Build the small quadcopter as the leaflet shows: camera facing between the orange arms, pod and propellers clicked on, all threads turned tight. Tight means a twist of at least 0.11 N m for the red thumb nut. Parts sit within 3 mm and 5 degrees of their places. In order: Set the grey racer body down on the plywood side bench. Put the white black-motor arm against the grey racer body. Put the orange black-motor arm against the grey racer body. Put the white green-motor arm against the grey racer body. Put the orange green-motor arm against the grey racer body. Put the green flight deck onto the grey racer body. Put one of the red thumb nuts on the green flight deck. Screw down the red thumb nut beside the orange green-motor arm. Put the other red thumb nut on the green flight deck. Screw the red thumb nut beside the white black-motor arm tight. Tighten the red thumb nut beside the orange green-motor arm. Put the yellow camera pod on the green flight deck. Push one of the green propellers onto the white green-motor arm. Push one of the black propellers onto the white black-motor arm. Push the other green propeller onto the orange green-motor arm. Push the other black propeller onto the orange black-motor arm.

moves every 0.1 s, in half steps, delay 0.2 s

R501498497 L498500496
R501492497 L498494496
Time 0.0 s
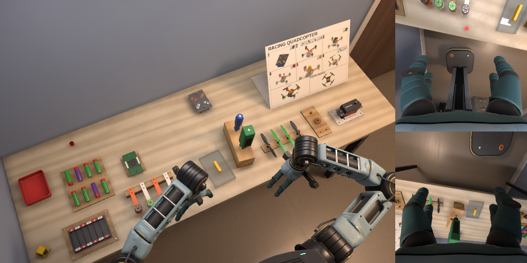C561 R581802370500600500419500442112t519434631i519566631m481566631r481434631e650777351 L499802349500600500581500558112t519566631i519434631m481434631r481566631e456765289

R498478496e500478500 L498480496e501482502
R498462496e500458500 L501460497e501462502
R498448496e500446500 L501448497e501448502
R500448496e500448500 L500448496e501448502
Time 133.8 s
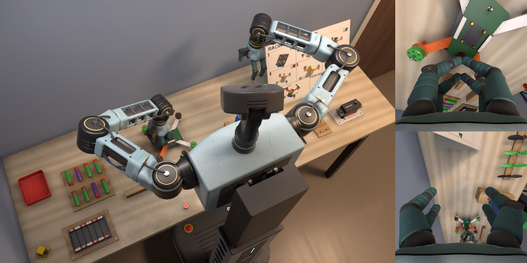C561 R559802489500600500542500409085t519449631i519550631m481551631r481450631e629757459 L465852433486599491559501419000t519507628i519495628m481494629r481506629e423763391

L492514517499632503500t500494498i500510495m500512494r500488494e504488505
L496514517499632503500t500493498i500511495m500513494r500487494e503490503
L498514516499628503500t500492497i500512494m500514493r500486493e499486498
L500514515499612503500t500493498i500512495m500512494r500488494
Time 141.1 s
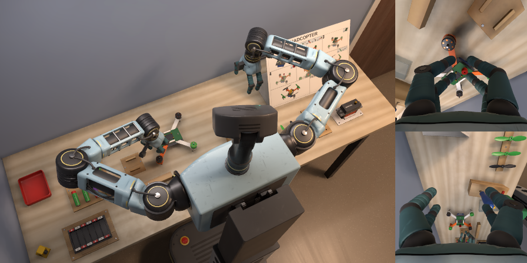C561 R554802473500600500542500409085t519449631i519550631m481551631r481450631e624757442 L465845423507599515410500543019t518518631i519483631m481482631r481518631e412764363

hold
L503500486498514501500
L507502475496530502500
L510504467495556504500
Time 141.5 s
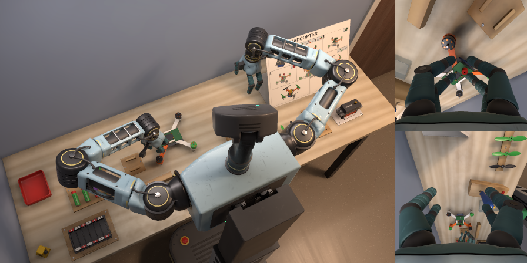C561 R554802472500600500542500409085t519449631i519550631m481551631r481450631e624757442 L466845423507599515410500544019t518518631i519483631m481482631r481518631e412764362

L509504466493578505500
L509504470492596508500
L507504475493604509500e508488518
L507506480494610511500e511488526
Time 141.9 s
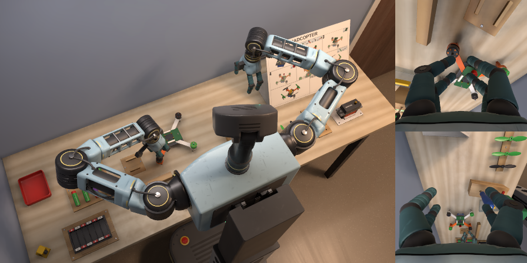C561 R554802472500600500542500409085t519449631i519550631m481551631r481450631e624757442 L467846417509599507440500580019t518518631i519483631m481482631r481518631e412764362

L506506482495610513500e513484529
L506506484497608514500
L504506485499600513500
L503510488501582508500
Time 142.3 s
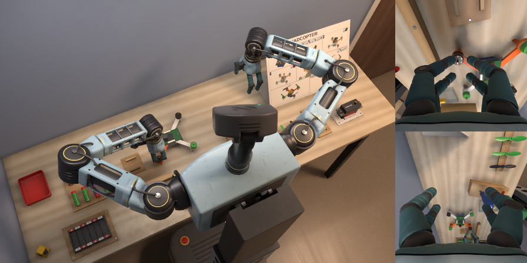C561 R554802473500600500542500409085t519449631i519550631m481551631r481450631e624757442 L468847414505600501492500600019t518518631i519483631m481482631r481518631e414762366

L502514490501560506500
L499512494502534504500
hold
hold
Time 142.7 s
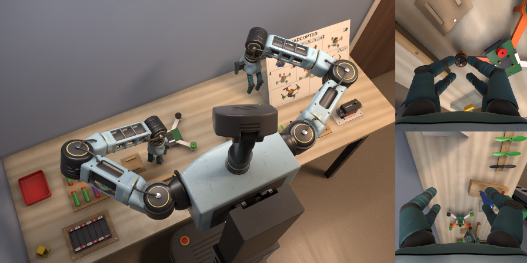C561 R554802472500600500542500409085t519449631i519550631m481551631r481450631e624757442 L468849413500600500531500595019t518518631i519483631m481482631r481518631e415762369

hold
L500508500500500500500
L500516500
L500528500
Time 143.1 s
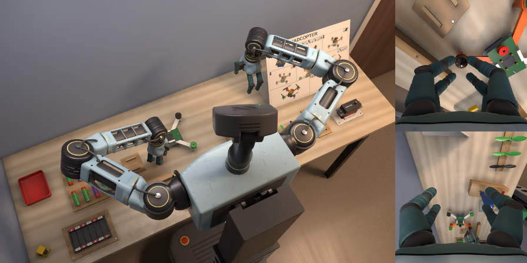C561 R554802472500600500542500409085t519449631i519550631m481551631r481450631e624757442 L468849413500600500533500594019t518518631i519483631m481482631r481518631e415762369

L501534497
L501534497
L500528496
hold
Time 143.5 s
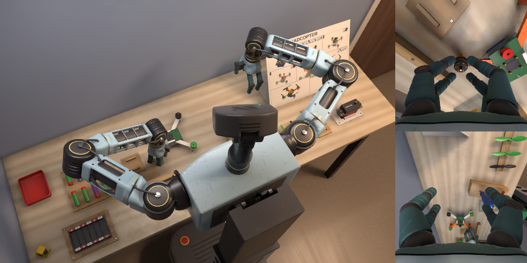C561 R554802473500600500542500409085t519449631i519550631m481551631r481450631e624757442 L468855413500600500533500594019t518518631i519483631m481482631r481518631e415765370

L499506498
hold
hold
hold
Lt500495500i500504500m500505500r500495500
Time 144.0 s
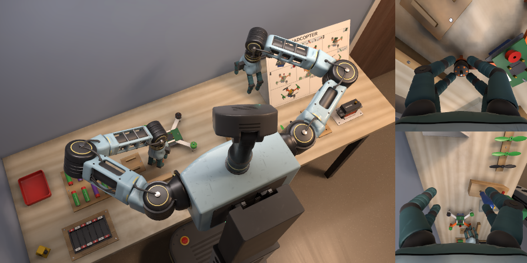C561 R554802473500600500542500409085t519449631i519550631m481551631r481450631e624757442 L468857413500600500533500594019t518518631i519483631m481482631r481518631e416766371

hold
Li500504500m500505500r500495500
Lm500503499r500497499
Lt500496498i500507497m500507497r500492497
Lt500499499i500502499m500502499r500498499
Lt500496499i500506498m500506498r500494498
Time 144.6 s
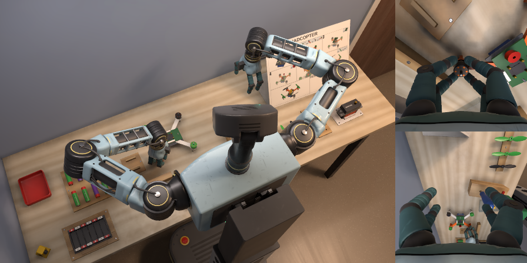C561 R554802473500600500542500409085t519449631i519550631m481551631r481450631e624757442 L468857413500600500533500594010t518513631i519487631m481488631r481513631e416766371

Lt500494498i500508497m500509497r500491497
Li500510497m500510496r500490496
Lt500494497m500509496r500491496
Lt500496499i500506498m500505498r500495498
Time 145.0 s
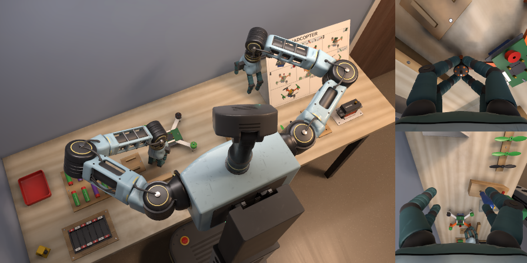C561 R554802473500600500542500409085t519449631i519550631m481551631r481450631e624757442 L468857413500600500533500594002t519509630i519491629m481493629r481507629e416766371

Lt500498500i500502499m500501500r500498500
Lt500500501i500499500m500500501r500500501
hold
L497500499m500499500r500501500
L496500500t500501500
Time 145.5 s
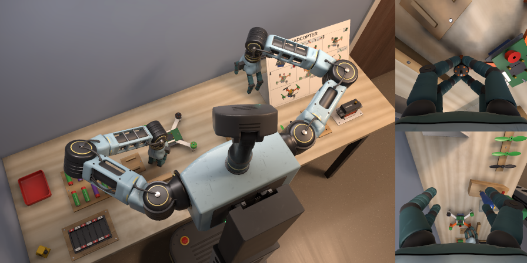C561 R554802473500600500542500409085t519449631i519550631m481551631r481450631e624757442 L468857413500600500533500594003t519509630i519490630m481493630r481507630e416766371

L494500501i500499500m500499500r500501500
Lr500502500
L496500500i500499501m500499501r500502501
Li500499501
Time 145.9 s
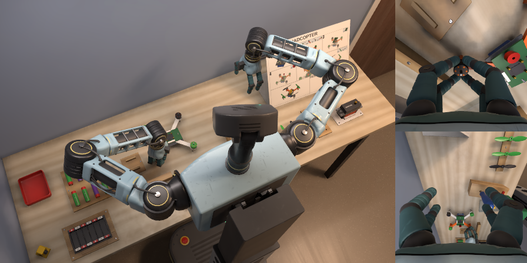C561 R554802473500600500542500409085t519449631i519550631m481551631r481450631e624757442 L468857413500600500533500594004t519510630i519490630m481492630r481508630e416766370

Lm500499501
Lt500501500m500499500
hold
hold
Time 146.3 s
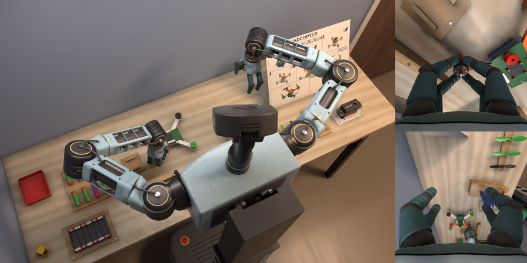C561 R554802473500600500542500409085t519449631i519550631m481551631r481450631e624757442 L467857414500600500533500594006t519511630i519489631m481491630r481510631e415766370

Lt500499500
Lt500501500i500499500m500499500r500501500
Lt500503500i500497500m500497500r500503500
Lt500505500i500494500m500495500r500506500
Li500495500r500505500
Lt500503500m500495500r500505500
hold
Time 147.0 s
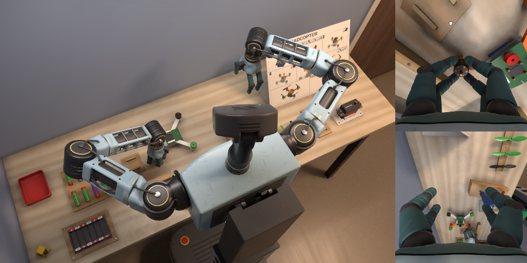C561 R554802473500600500542500409085t519449631i519550631m481551631r481450631e624757442 L467857414500600500533500594016t519516630i519484631m481486630r481515631e415766370

L501498497t500502501m500497501
L501494497
L503488497
L501478497i500499500
L501470497
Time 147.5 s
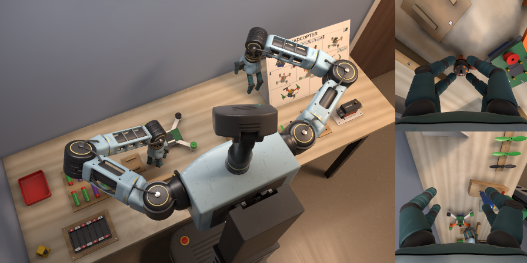C561 R554802473500600500542500409085t519449631i519550631m481551631r481450631e624757442 L467856413500600500533500594018t519518631i519483631m481483631r481517631e415765370

L501464497e498478494
L501466497e498480496
L499476498e499482498
Le499494498
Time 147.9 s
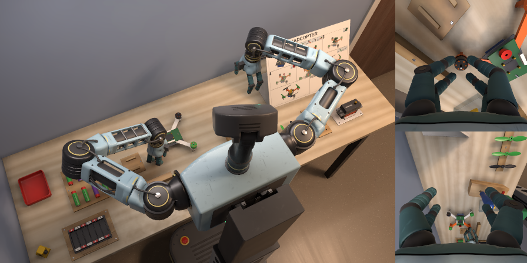C561 R554802472500600500542500409085t519449631i519550631m481551631r481450631e624757442 L468851413500600500533500594019t519518631i519482631m481483631r481517631e415762369

hold
hold
L501498497
hold
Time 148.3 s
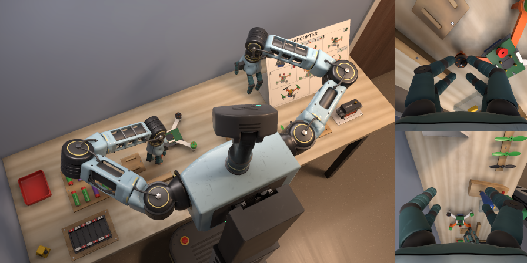C561 R554802473500600500542500409085t519449631i519550631m481551631r481450631e624757442 L467849413500600500533500594019t519518631i519482631m481483631r481517631e415762369

L500492500500492500500t500504500i500496500m500496500r500504500
L501480506499480498500
L498472516498458496500
L498472527499432494500
L498480536499408494500
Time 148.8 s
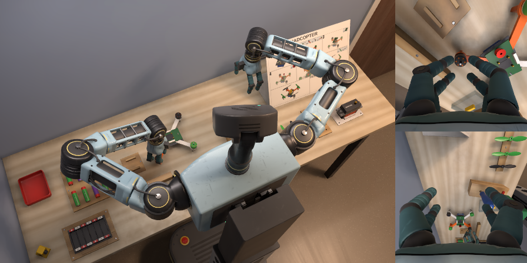C561 R554802473500600500542500409085t519449631i519550631m481551631r481450631e624757442 L468847415501600500523500597026t519521631i519479631m481479631r481520631e415761368

L498486542501394491500e503500507
L499490544503388492500
L499492544505388491500
L501496543506388493500
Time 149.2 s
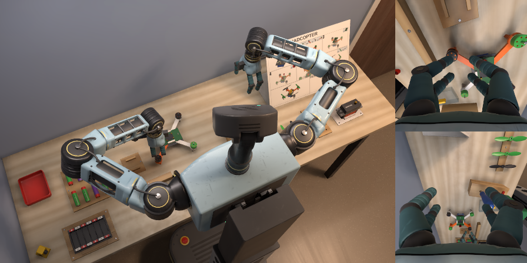C561 R554802473500600500542500409085t519449631i519550631m481551631r481450631e624757442 L467844422505600502460500592027t519522631i519478631m481479631r481521631e415761369

L501498543508386492500
L501500543508386494500e510506518
L499502544509386496500e510504519
L501506543509388496500e515506526
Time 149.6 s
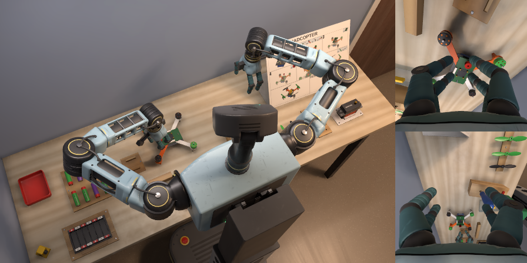C561 R554802473500600500542500409085t519449631i519550631m481551631r481450631e624757442 L467844430505599510412500548027t519522631i519478631m481479631r481521631e416763371

L501510543510390498500e517510530
L502516536508404499500e521516530
L501522528506426499500e517516525
L500524515504454500500
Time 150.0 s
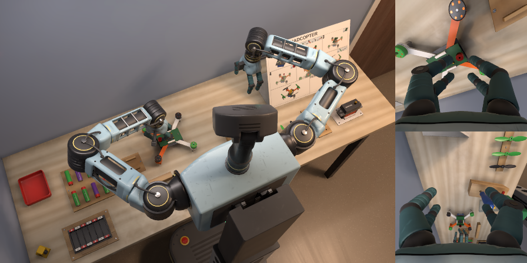C561 R554802473500600500542500409085t519449631i519550631m481551631r481450631e624757442 L467845437499599515400500495027t519522631i519478631m481479631r481521631e419764376

L501516506504476500500
hold
hold
hold
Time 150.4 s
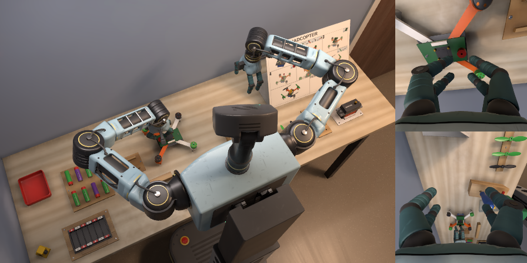C561 R554802473500600500542500409085t519449631i519550631m481551631r481450631e624757442 L468848439496599517403500474027t519522631i519478631m481479631r481521631e421766378

hold
L499504498
L497508497
L497510497
L497508497
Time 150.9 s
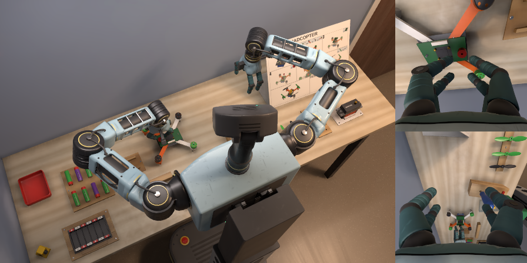C561 R554802473500600500542500409085t519449631i519550631m481551631r481450631e624757442 L468849439496598517403500474027t519522631i519478631m481479631r481521631e421766378

hold
hold
hold
Lt500493500i500505500m500506500r500495500
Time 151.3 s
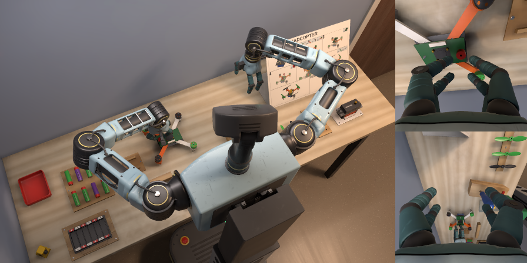C561 R554802473500600500542500409085t519449631i519550631m481551631r481450631e624757442 L467850439496598517403500474027t519522631i519478631m481479631r481521631e421767378

Lt500496499i500503499m500503499r500498499
Lt500491497i500513496m500514496r500487496
Lt500494500i500504500m500505500r500496500
Lt500497501r500498501
Lt500498501i500500502m500501502r500500502
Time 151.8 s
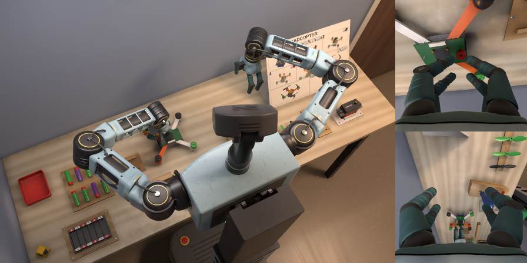C561 R554802473500600500542500409085t519449631i519550631m481551631r481450631e624757442 L467850439496598517403500474014t519515630i519485629m481486630r481515629e421767378

Lt500498500i500502501m500502501r500498501
Li500503501r500496501
Lt500498499i500503499m500504498r500497499
Lt500490496i500514494m500515493r500486494
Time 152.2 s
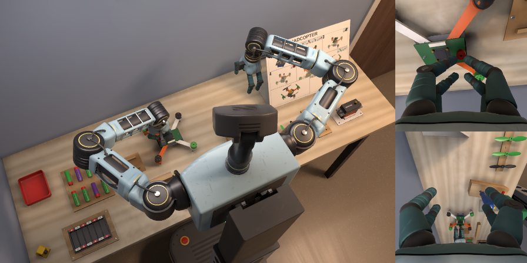C561 R554802473500600500542500409085t519449631i519550631m481551631r481450631e624757442 L467850439496598517403500474008t519511631i519487631m481489631r481513631e421767378

L499500498t499500500i500501500m500501500r500499500
Lt500495499i500509497m500508497r500491497
L499502498t500504502i500497502m500495502r500503502
L499504498
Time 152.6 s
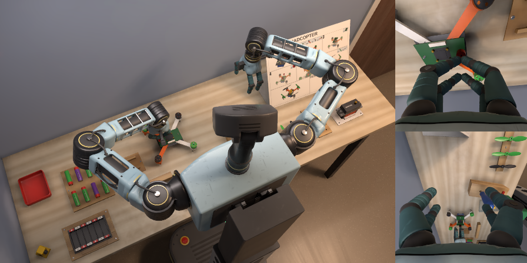C561 R554802473500600500542500409085t519449631i519550631m481551631r481450631e624757442 L467850439496598517403500474000t519507630i519493629m481494629r481507630e421767378

L499506498i500496502m500496502
L501508497
L501510497
L501512497
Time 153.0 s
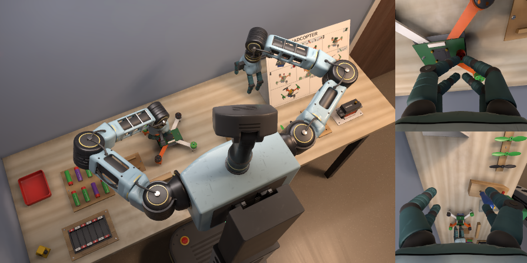C561 R554802473500600500542500409085t519449631i519550631m481551631r481450631e624757442 L467851439496598517403500474004t519510631i519490631m481490631r481510631e421767378

L499512498500504500500
L501514497498522501500
L504514498498548501500
L510514498500582500500
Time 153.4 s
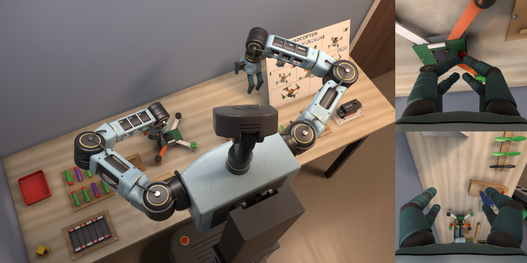C561 R555802472500600500542500409085t519449631i519550631m481551631r481450631e624757442 L468852439497599517402500481004t519510631i519491630m481490631r481510631e421768379

L513514495500610500500i500498502e496494495
L514514492502628499500
L515514489502636499500t499500501
L513514486502638499500i500497502
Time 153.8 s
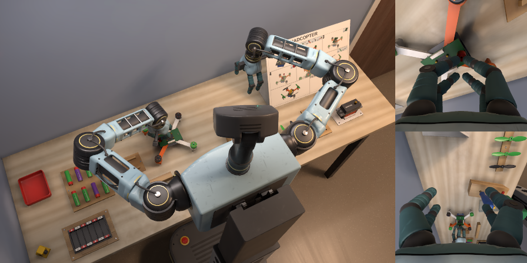C561 R554802472500600500542500409085t519449631i519550631m481551631r481450631e624757442 L470852439505599516405500532004t519510631i519491630m481490631r481510631e421767378

L510514483502640499500
L507514482502640499500t500500501
L504514479499640498500i500497502
L501514478499638498500
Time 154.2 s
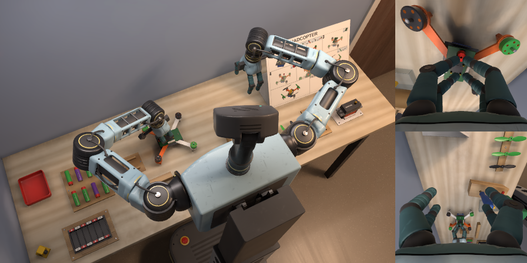C561 R554802472500600500542500409085t519449631i519550631m481551631r481450631e624757442 L472852437515599507456500590004t518510631i519490630m481490631r481510631e421767378

L497514477499638498500i500497503e513510516
L492514477501638497500e513506516
L489514479499640498500t500502501
L486514482499640498500
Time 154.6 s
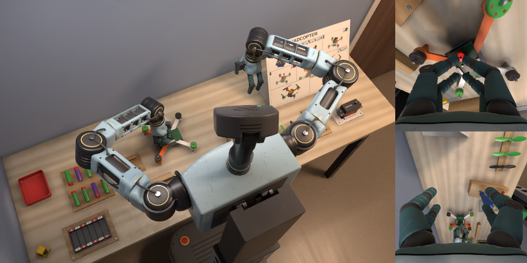C561 R555802472500600500542500409085t519449631i519550631m481551631r481450631e624757442 L473852434515599494533501594003t518510631i519490631m481490631r481510631e422768380

L483514486498640496500t501502500
L482514488498640496500
L479514492497640497500
L479514496497638499500
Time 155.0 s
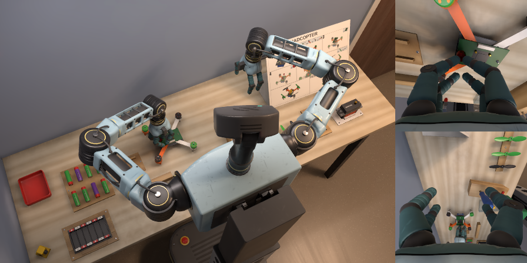C561 R555802472500600500542500409085t519449631i519550631m481551631r481450631e624757442 L470852431506599485591501542004t518510631i519491631m481490631r481510631e424768383

L480514500497638499500e516496517
L482514503497638499500i500494503e512494512
L483514505497640499500t500500501e513490514
L484514509497640499500
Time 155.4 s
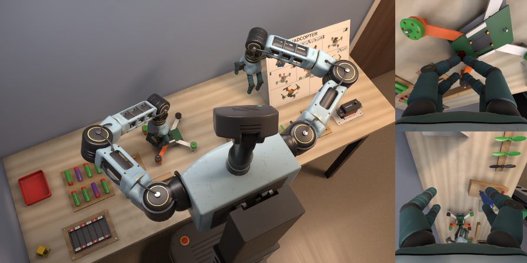C561 R554802472500600500542500409085t519449631i519550631m481551631r481450631e624757442 L467852431493599485594501465004t519511631i519491631m481490631r481510631e426766385

L488514512498640501500i500493503
L489514515496640502500
L494514516496636502500
L495514513496618502500i500493503
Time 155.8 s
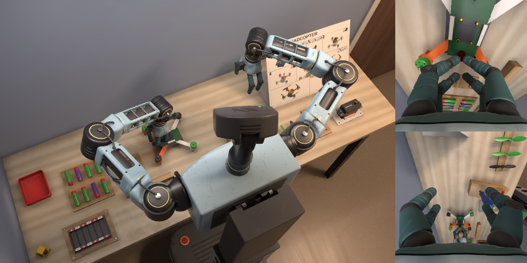C561 R554802472500600500542500409085t519449631i519550631m481551631r481450631e624758442 L464852434484599496530501405004t518511631i519491631m481490631r481510631e427764385

L498514510498592501500
L500508504499556503500i500492503
L500502500499528503500
hold
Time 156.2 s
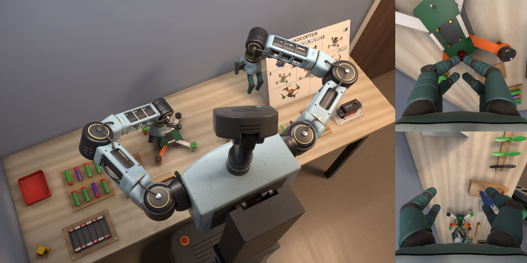C561 R554802472500600500542500409085t519449631i519550631m481551631r481450631e624758442 L464852436484599503483500401004t519511631i519491631m481490631r481510631e426763384

L499502498t501500500
Li500492502
Lt500500499
L499502498
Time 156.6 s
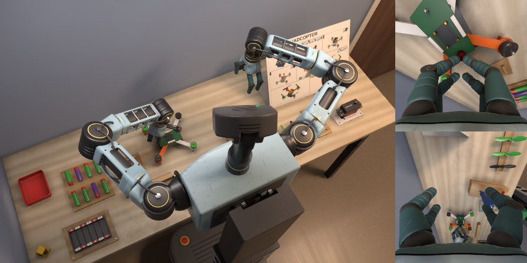C561 R554802473500600500542500409085t519449631i519550631m481551631r481450631e624758442 L464851436483599503479500402004t519510631i519490631m481490631r481510631e426763385

hold
Lt499507500i500497499m500494500r500506500
L499498498t499508500i500500498
L499496498i500501498
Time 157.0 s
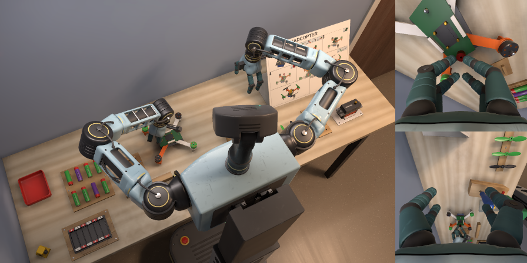C561 R554802473500600500542500409085t519449631i519550631m481551631r481450631e624758442 L464852436483598503479499402015t519513631i519482633m481488631r481512631e426763385

L499492498t500502500
L498490496502490499500t500499500
L499492492500472500500
L500494489500444500500
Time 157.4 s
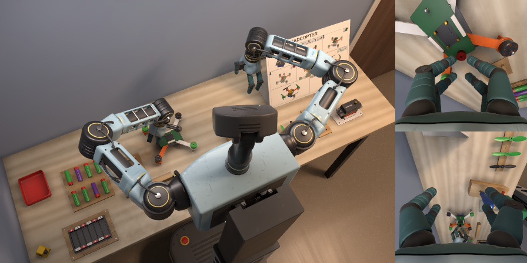C561 R554802473500600500542500409085t519449631i519550631m481551631r481450631e624758442 L464851436483598503480500402018t518517631i519484631m481484631r481516631e426762384

L500498485500416500500e508506509
L502498484500394500500e508506508
L506500482500384500500e505508507
L506500484500392500500
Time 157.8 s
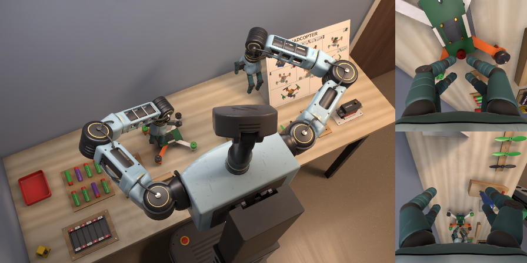C561 R554802473500600500542500409085t519449631i519550631m481551631r481450631e624757442 L464850434483598496521500402017t518516631i519484631m481484631r481516631e427763385

L507500486500410500500
L505498491500436500500
L501500493500464500500
hold
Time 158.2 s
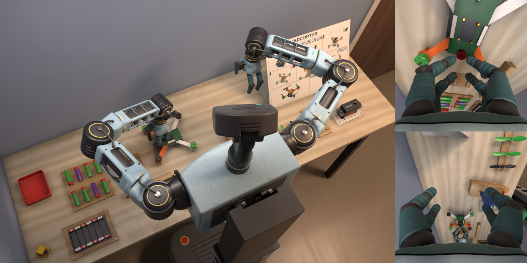C561 R554802473500600500542500409085t519449631i519550631m481551631r481450631e624757442 L465850432488598487570500428017t518516631i519484631m481484631r481516631e427764385

hold
hold
Lt500496500i500505500m500506500r500495500
L498502496
L498504496t500496500i500505500
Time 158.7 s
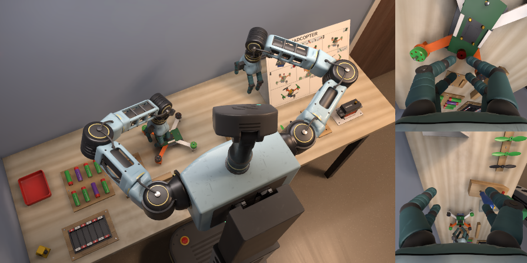C561 R554802473500600500542500409085t519449631i519550631m481551631r481450631e624757442 L465850432488598487574500433016t518516631i519484631m481484631r481516631e427764385

L498506496t501500500i500501499m500502499r500499499
L499508498t500495498i500509496m500510496r500491496
L501510497t500498500i500501500m500501500r500499500
L499512498t500494497i500510496m500511495r500490496
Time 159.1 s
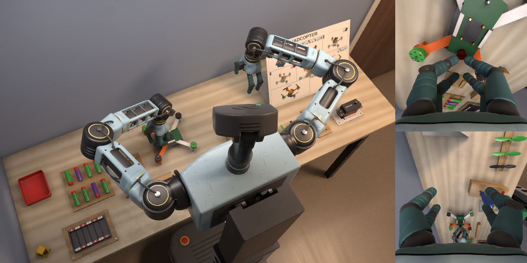C561 R554802473500600500542500409085t519449631i519550631m481551631r481450631e624757442 L465851432488598487574500433007t519512630i519489630m481490630r481511630e427765385

L498514496t500493497i500513495m500512494r500488495
L498518496t500492497i500514494m500514493r500487494
L498522496t500491496i500515493m500513493r500487493
Li500516492m500514493r500486493
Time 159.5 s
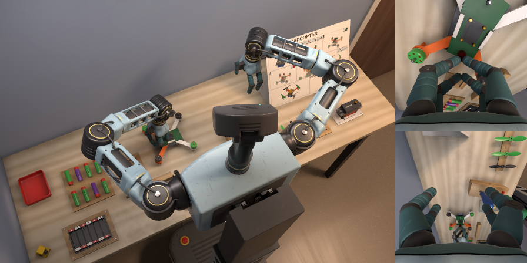C561 R554802472500600500542500409085t519449631i519550631m481551631r481450631e624757442 L465852432488599487574500433002t518510629i519492629m481495629r481507629e427765385

L498524496498502501500t500490496i500517492m500515492r500485492
L497522497498512501500t501489495i500518491m500516491r500484491
L497522499498526501500t501488495i500519490m500517490r500483490
L494522501496544502500t501487495i500520490m500518490r500482490
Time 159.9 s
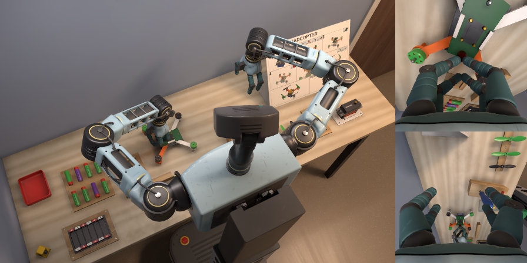C561 R555802472500600500542500409085t519449631i519550631m481551631r481450631e624757442 L465852432489599488574500432002t518510629i519492629m481495629r481506629e427766385

L493522503496560502500t501487494i500521489m500519488r500481489
L493522505497568503500t501486494i500523488m500520488r500480488
L493522505497572503500t500485493i500524487m500521487r500479487
L496522506497574503500t500484493i500525486m500522486r500478486
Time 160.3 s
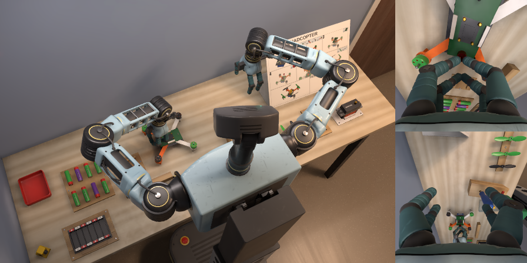C561 R554802472500600500542500409085t519449631i519550631m481551631r481450631e624757442 L464852433487599492555500416002t518510629i519492629m481495629r481506629e426765385

L496522506497574503500i500526485m500523485r500477485
L496522506497574503500t501483492m500524484r500476485
L496522506499574503500
L499522507499574503500e502498506
